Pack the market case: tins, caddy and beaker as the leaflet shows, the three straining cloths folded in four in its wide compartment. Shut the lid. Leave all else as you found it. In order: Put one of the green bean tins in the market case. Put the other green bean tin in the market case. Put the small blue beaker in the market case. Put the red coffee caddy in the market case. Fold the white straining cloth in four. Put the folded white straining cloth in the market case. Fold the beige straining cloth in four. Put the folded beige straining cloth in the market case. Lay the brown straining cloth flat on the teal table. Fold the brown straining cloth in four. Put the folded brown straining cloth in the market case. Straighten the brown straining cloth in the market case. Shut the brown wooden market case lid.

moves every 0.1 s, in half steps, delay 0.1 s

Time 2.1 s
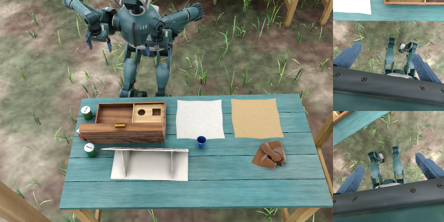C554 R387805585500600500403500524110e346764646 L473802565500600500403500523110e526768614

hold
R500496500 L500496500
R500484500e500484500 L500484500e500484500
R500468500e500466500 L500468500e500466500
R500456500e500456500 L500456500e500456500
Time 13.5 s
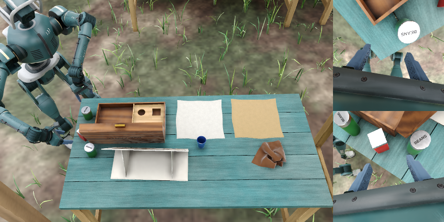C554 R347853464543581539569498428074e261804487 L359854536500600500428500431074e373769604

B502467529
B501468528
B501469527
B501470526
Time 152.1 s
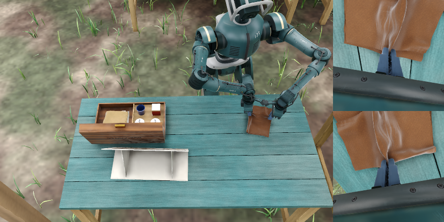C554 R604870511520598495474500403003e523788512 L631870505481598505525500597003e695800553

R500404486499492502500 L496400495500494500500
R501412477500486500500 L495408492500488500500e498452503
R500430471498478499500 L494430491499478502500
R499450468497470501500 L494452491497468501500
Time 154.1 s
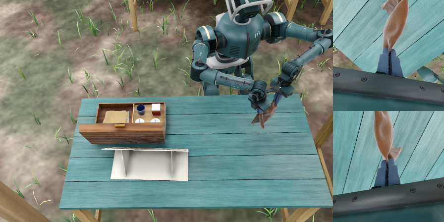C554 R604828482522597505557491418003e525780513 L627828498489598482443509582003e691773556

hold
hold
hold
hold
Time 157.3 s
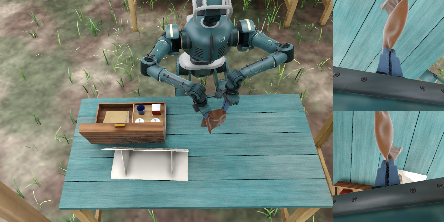C554 R529828478523597500539491408003e462780524 L555828488485598485462509592003e633773533

B497461474
B497461473
B497461473
B497460474
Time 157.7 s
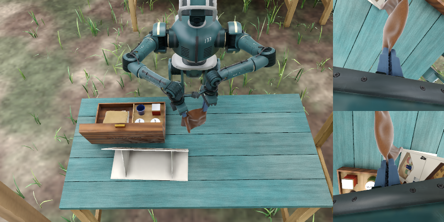C554 R502828480523597499531491405003e439780532 L528828489484598486469509595003e610773527

B497460474
B497460474
B497461474
B497462474
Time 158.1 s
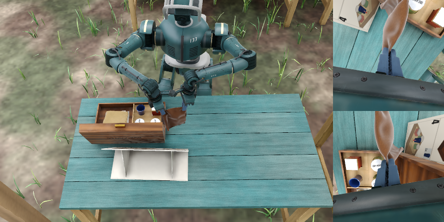C554 R471828486522597497523491403003e410780544 L498828492483598487478509597003e579773523

B497463475
B497464476
B497465477
B497466477
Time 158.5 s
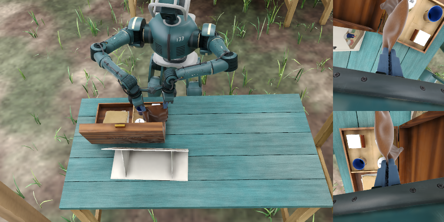C554 R449828492522597495516491402003e394780553 L476828496482598488484509598003e562773521

B498468478
B498470480
B498471481
B498473482
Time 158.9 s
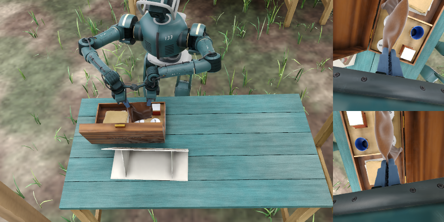C554 R427828499522597494510491401003e376780564 L455828501481598490490509599003e542773521

B498475483
B498477485
B499480487
B499482488
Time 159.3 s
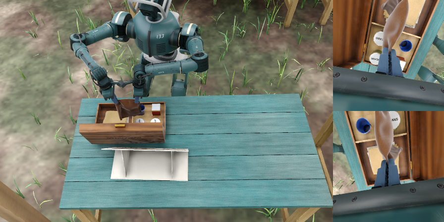C554 R411828505521597493505491400003e363780573 L439828507481598491495509600003e526773522

B499484489
B499487491
B499490493
B499492495
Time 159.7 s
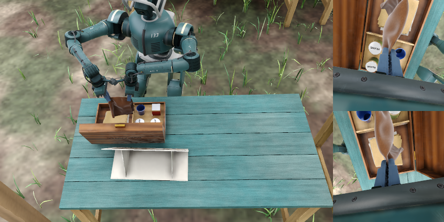C554 R402828510521597492502491400003e355780579 L430828510480598491498509600003e516773523

B500494496
hold
hold
hold
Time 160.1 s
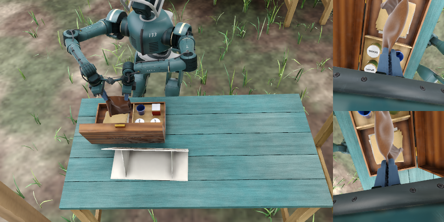C554 R398828511521597492501491400003e352780581 L427828511480598491499509600003e513773523

hold
hold
hold
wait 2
R485516471496500499500 L485516471497500501500
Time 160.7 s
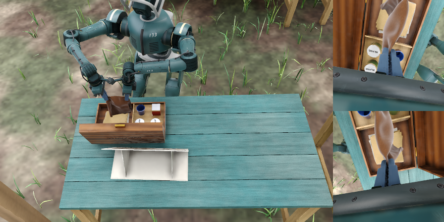C554 R399828511521597492501491400003e352780581 L427828511480598491499509600003e513773523

R471534443493502500500 L471532443494502501500
R464544431493502500500 L463542428494502501500
R464540431490502501500 L464540431493502500500
R465538432488502500500e526524474 L465536432493502500500e452524497
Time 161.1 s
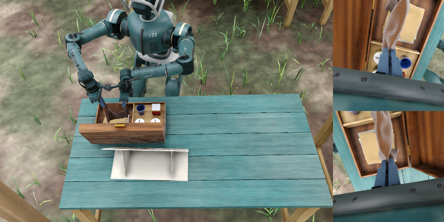C554 R394834501521597488500488401003e355785577 L422833501480597489500511599003e507778522

R469540437490502501500 L467538438492502502500e455524499
R481546464493502500500 L480544465e473524497
R493548496493502500500 L493550496494500501500
R499550521 L500552519
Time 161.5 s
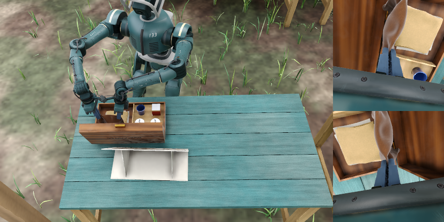C554 R388843489521596482499482402003e360790572 L415842489479597485501515599003e498784521

R501550532496500499500 L499554531496500499500
R500550540496500499500 L500554540494500501500
R499548552496500499500 L502552552493500500500
R501548560496500499500 L502550559e497500501
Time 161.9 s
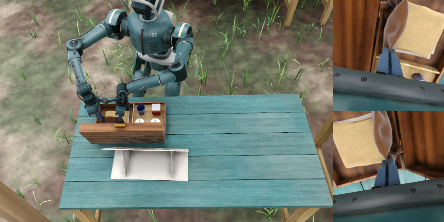C554 R387854495521595478499478403003e352795578 L415854495479596481501519598003e499787520

R501548560 L501550560496500499500
R501548560498500499500e466510538 L500548562496500499500
R499546559497500501500e469506540 L500546562496500499500
R499546557497500501500e472510536 L499542557496500499500
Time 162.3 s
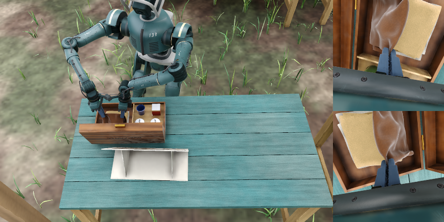C554 R388865508521595476499475403003e343798587 L416865508479595478501523597003e498788520

R501544550498500499500e476518532 L501542550496500499500
R502536542e483506527 L500532543
R501534539497500501500e486510522 L503532540497500501500
R500522526 L500520526
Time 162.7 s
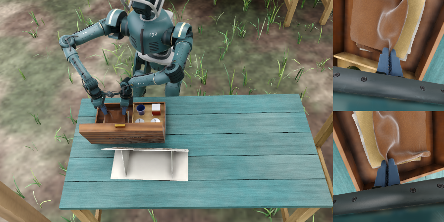C554 R388875520521594474499473404003e338800594 L415874519479594475501526597003e494791520

R500518519 L500518519
R499510509
L501504503
R500500500
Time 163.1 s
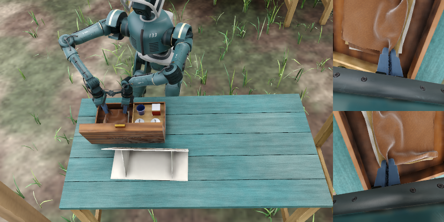C554 R388878524521594473499472404003e336802597 L415878524479594474500527596003e493793521

hold
R500500500500500500517 L500500500500500500517
R501498506504500501500 L501498503503500499500
R500494507510500499500 L501494506506502499500
R499476497516500501500 L501476498513500499500
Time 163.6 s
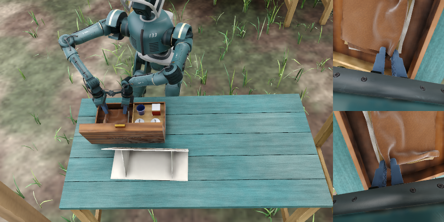C554 R388878524521594474499474404015e336801597 L415877524479594475501526597019e493793521

R500458486519500500500 L500456486519500500500
R501438469519500500500 L500438467519500500500
R500432460514500500500 L501432458514500500500
R502454471507500500500 L500454471509500501500e514482500
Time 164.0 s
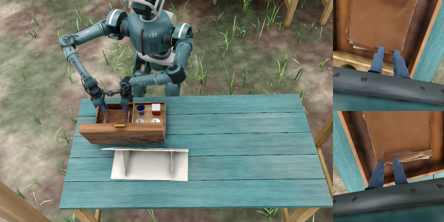C554 R387870521520597486499486401020e340798592 L416869521479597486501515599020e498790520

R499484490503500499500
R498500499
hold
L500500500
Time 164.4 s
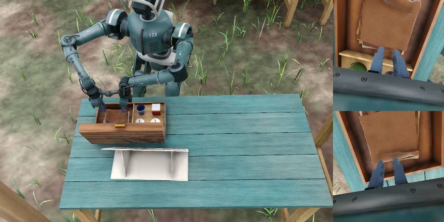C554 R388864518521597490499490401020e342796588 L416863517479597489501511599020e500788520

hold
R512504482504500493522 L497506486504500505522
R536512445510498480500 L494522462511500517500
R552522424513498473500 L493536445514500526500
